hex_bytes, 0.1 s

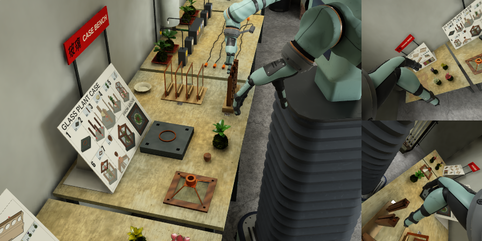R 182 789 1385, -4 100 1, -25 0 -97, 60, tips 13 -11 103, 13 88 104, 5 36 62. L 155 470 655, 0 100 0, 100 0 8, 81, tips 13 10 103, 18 -89 104, 3 -89 105. Base. Camera 1007, -1 61 79, 100 2 0

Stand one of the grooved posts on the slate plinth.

8148038057F7815806413800800800800800800800800800800800800800800800000800800800800800800800800800800800800
